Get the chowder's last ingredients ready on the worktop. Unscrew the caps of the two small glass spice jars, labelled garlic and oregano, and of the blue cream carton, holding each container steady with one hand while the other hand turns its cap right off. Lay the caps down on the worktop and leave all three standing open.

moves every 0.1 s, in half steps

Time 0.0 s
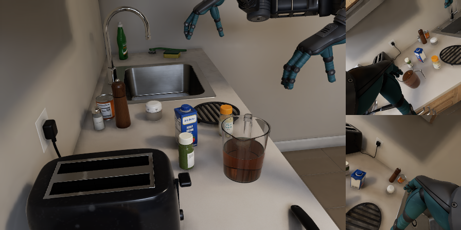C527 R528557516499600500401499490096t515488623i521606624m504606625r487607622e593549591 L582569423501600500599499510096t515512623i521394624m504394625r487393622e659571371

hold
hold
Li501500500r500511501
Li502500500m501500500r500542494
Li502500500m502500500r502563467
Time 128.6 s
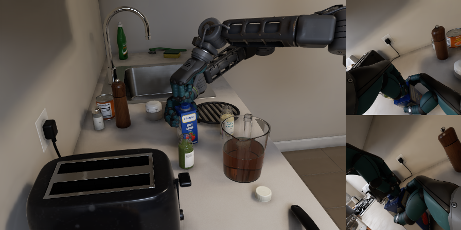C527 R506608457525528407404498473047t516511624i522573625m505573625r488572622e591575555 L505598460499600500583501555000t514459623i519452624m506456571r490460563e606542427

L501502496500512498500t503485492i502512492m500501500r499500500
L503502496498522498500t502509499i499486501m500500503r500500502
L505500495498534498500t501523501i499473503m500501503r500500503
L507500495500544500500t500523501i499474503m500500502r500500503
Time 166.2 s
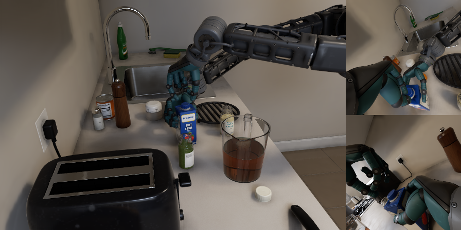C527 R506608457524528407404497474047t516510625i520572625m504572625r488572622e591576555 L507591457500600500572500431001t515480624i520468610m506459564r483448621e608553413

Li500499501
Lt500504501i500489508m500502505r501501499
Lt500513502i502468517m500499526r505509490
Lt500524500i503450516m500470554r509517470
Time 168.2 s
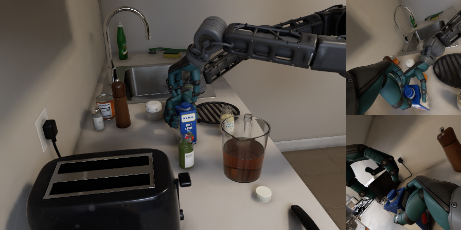C527 R506609457524528407404497474047t516510625i522572625m504572625r488572623e591575555 L507591457500600500572500431051t515484624i524418626m506417625r490460566e608553413

Lt500496500i500511500m500512500
Lt500498500i500505500m500505500
Lt500498500i500505500m500505500
Lt500493499i499504499m500503499r500499499
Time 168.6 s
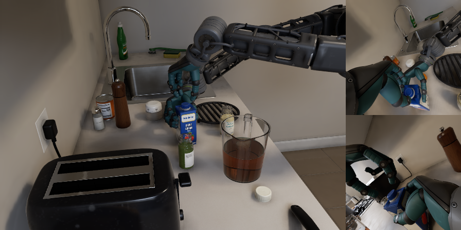C527 R506609457524528407404497474047t516510625i522572625m504572625r488572623e591575555 L507591457500600500572500431038t515479624i524426626m506426625r490460566e608553413

Lt500499500i500502500m500502500r500499500
Lt500492499i500505499m500504499r500500499
Lt500502500i500499500m500500501r500500501
Li500499500
L504504501
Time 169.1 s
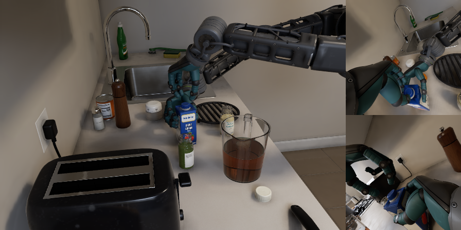C527 R506609457524528407404497474047t516510625i522572625m504572625r488572623e591575555 L507591457500600500572500431034t515477624i524428625m506428626r490460566e608553413

L502518500
L502534500
L502538502
L502532502502502500500
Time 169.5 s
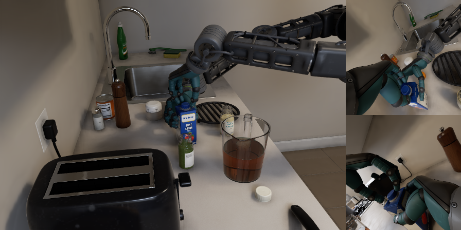C527 R506609457524528407404497474047t516510625i522572625m504572625r488572623e591575555 L507597457500600499572500430035t515478624i524428625m506428626r490459567e608555412

L502518500
L502510500
hold
hold
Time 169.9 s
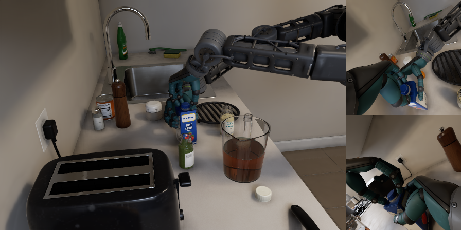C527 R506609457524528407404497474047t516510625i522572625m504572625r488572623e591575555 L507599457500600500571500430035t515478624i524428625m506428626r490459567e608557412

L504500501t500496500i500504500m500506499
L506500499e505490493
Li500504500m500505500e501490496
Lt500497500i500504500m500504500
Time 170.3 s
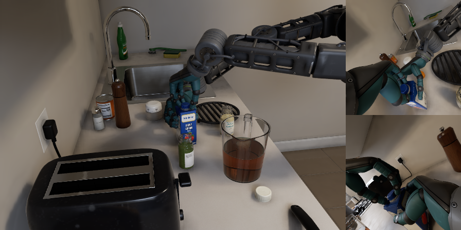C527 R506609457525528407404497474047t516510625i522572625m504572625r488572623e591576555 L508598457500600500571500430027t515475624i524432625m506432626r490459567e609555411

Lt500497500i500504500m499500500
Li500504500m500499499
Lt500497500i500505500
Lt500497500i500499500
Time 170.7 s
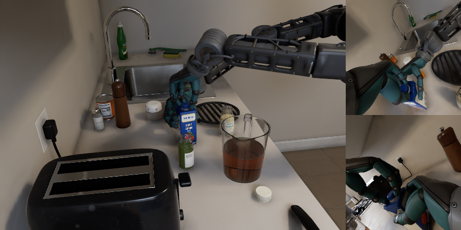C527 R506609457525528407404497474047t516510625i522572625m504572625r488572623e591575555 L508599457500600500571500430023t515472624i524435626m506431625r490459567e609555411

Lt500497500
Lt500497499i499504499m500501500r500500499
Lt501489497i499510498m500506499r500500497
Lt501486496i499512497m500508498
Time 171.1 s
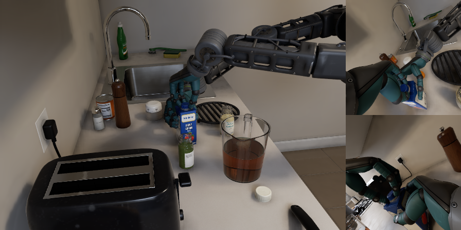C527 R506609457525528407404497474047t516510625i522572625m504572625r488572623e591575555 L508599457500600500571500430020t515470624i524437625m506433625r490459565e609555411

Lt501484495m500508497r500500497
Lt502481493i498511496m499509496r500500497
L502500500t501484495i498509497m499507497r500500498
L502500500500498500500t500495499i499503500m500502500r500500501
Lt500502500i500499500m501499500r500500502
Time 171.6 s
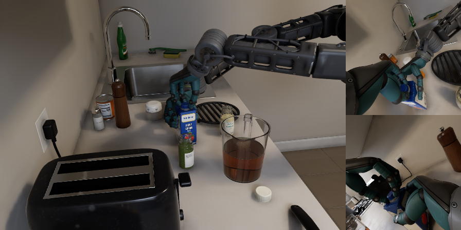C527 R506609457525528407404497474047t516510625i522572625m504572625r488572623e591575555 L508599457500600500571500430018t515469624i524438625m506433624r490459562e609555411

Lt500504500i500497500m501497500
Lm500497500
L500502500
L498502498m500501500
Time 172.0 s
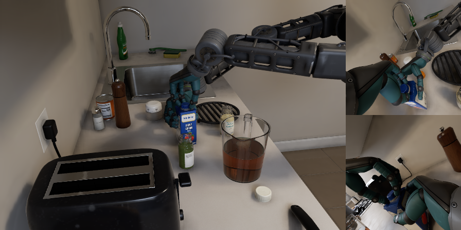C527 R506609457525528407404497474047t516510625i522572625m504572625r488572623e591575555 L508599457500600500572500431026t515473624i525434626m506430625r490459564e609555411

Lm500502500
hold
hold
Lt500497501i499501500m500504501r500500503
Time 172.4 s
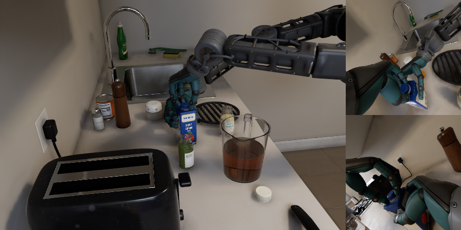C527 R506609457525528407404497474047t516510625i522572625m504572625r488572623e591575555 L507599457500600500572500431025t515473624i525434626m506432625r490459564e609555411

hold
Lt500497501m500505500
Lt500499500m500502499
Lt501487496i499508498m500507497r500500498
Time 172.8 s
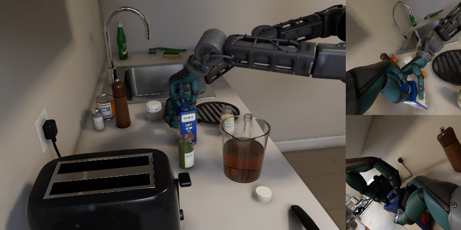C527 R506609457525528407404497474047t516510625i522572625m504572625r488572623e591575555 L507599457500600500572501431022t515471625i524434626m506434626r490459566e609555411

Lt503473490i498514496m499513494r500500497
Lt504465484i497519493m499518492r500500497
L502500500r500500497
Li497519493m499518492r500500497
Lr500500497
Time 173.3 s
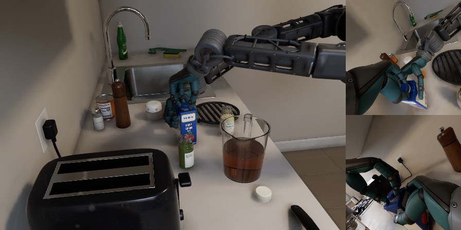C527 R506609457525528407404497474047t516510625i522572625m504572625r488572623e591575555 L508599457500600500572500431018t515468624i524436625m506435625r490459562e609555411

Lt503470487i498517494m500517493r500500497
Ri498478493m501490498r500493498 Lt502475490i498514495m501514495r500499497
Lt502476491m500513495
Li497513496r500499498
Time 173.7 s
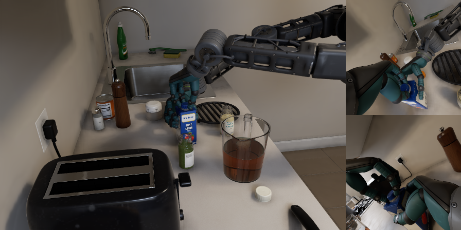C527 R506609457525528407404497474047t516510625i522572625m505572625r488572622e591575555 L507599457500600500572501431018t515469624i525436625m506435626r490458558e609555411

Lr500499498
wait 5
L500498500
hold
hold
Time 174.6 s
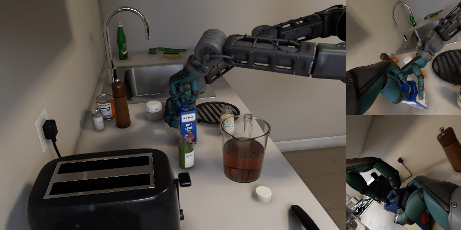C527 R506609458524528407404497474047t516510625i522572625m505572625r488572622e591576555 L507599457500600500572500430018t515469624i524436625m506435625r490458556e609555412

L502500500500488500500
L502500500500476500500
L502500500500468500500
L502500502500468498500t503474490i498514495m500514494r500499499
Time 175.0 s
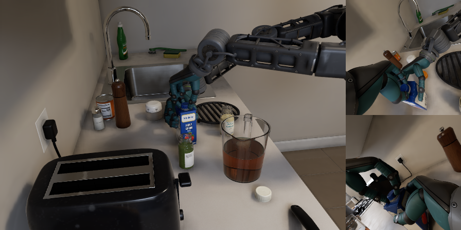C527 R506609458525528407404497474047t516510625i522572625m505572625r488572622e591576555 L508599457499600500579501438018t514469624i524436625m506435626r490458556e610554409

L502500500500468498500t505470488i497515495m500516493
L502500500500468500500t507467485i497516494m499518492
L502500500500466500500t509466484i497517494m499519491
L502500500500468500500t511466484i497516494
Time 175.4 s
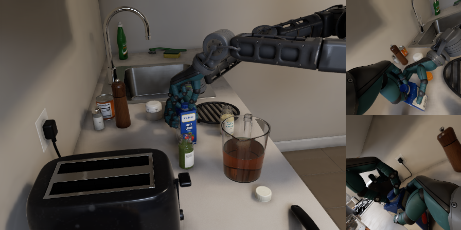C527 R506609458525528407404497474047t516510625i522572625m505573625r488573622e591576555 L508599457499600501592501460017t509468623i524438625m506435626r490457555e611551407

L500500500498480500500m500520491
hold
L500498498500498498500t514466485
L502498498
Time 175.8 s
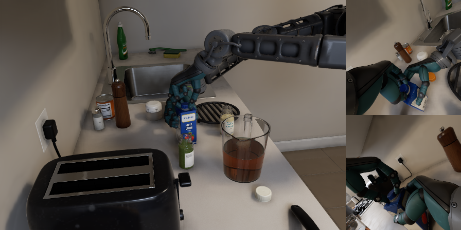C527 R506609458525528407404497473047t516510625i522572625m505573625r488573622e591576554 L508599457499600500595501468017t508468623i525438625m507434626r490457555e611549407

Lt515466484i496516494
Lt512474490i497512496m498516494
L502500500t504491498i499504499m499506498
L502500500498498500500t500501500i500499500m500499500
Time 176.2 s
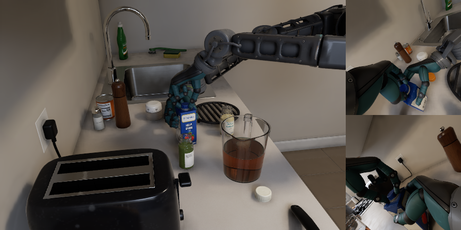C527 R506609458525528407404497473047t516510625i522572625m505573625r488573622e591576554 L508598457500600501595501468018t508469624i525438625m506434626r490457555e611550407

Lt500503500i500497500m501497500
Lt501504500i500495500m501496500
L502500498500498498500t504513500i500487500m500489499r500502504
L502498500t505511500i500486499m499493499r500503506
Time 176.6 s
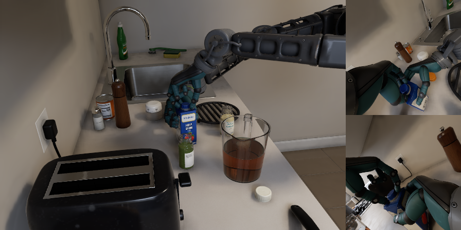C527 R506609458525528407404497474047t516510625i522572625m505572625r488572622e591576555 L508598457500600500595500469030t509475624i525431625m507428626r490457556e611549407

L502482502500498498500t505507500i499493500m499497499r500502508e501484506
L499466504503498496500i499500500
Rt499539490m499490497r500494499 L496464501506494487500t502500500m500501500r500500504
L494478501510490477500
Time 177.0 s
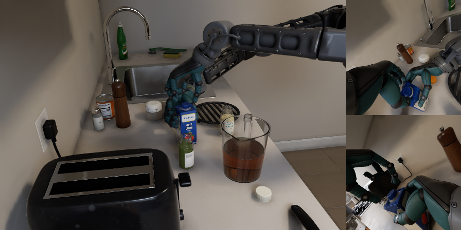C527 R506609458525528407404497474047t516510625i522572625m505572625r488572622e591576555 L507593457504600502596497472042t514482624i524425625m506425625r490459564e611547410

L494484501513488472500r500500502
L494488501514486470500
L494490501511488473500
L494492501508492479500
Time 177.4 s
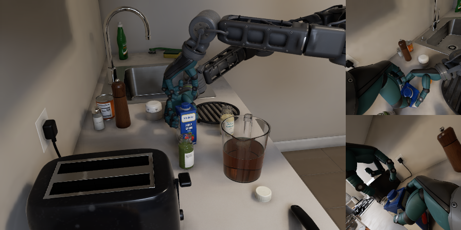C527 R506609457525528407404497474047t516510625i521572625m505572625r488572622e591576555 L506590457521597511596482479042t514482624i524425625m506425625r490459566e606548424

L496492499507492483500
L500496500506494487500
hold
hold
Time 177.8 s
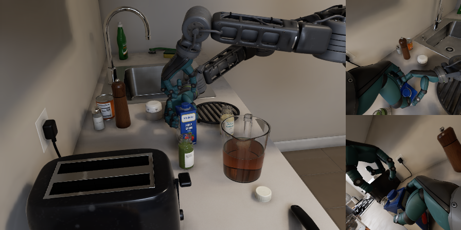C527 R506609458525528407404497474047t516510625i521572625m505572625r488572622e591576555 L506588458531594517594472482042t514482624i524425625m506425625r490459566e603549438

hold
hold
Lt500501501i499497501m500503499
Lt500510502i497488502m499516491
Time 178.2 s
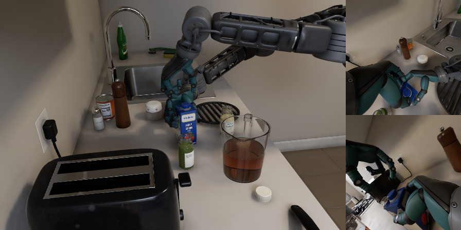C527 R506609458525528407404497474047t516510625i521572625m505572625r488572622e591576555 L506588458530594517595473482042t514482624i524424625m506425625r490459566e603549438

Lt501521501i496478501m499527474
Lt501525499i494478499m499525462
Lt501520497i494483496m502514465
Lm501503480
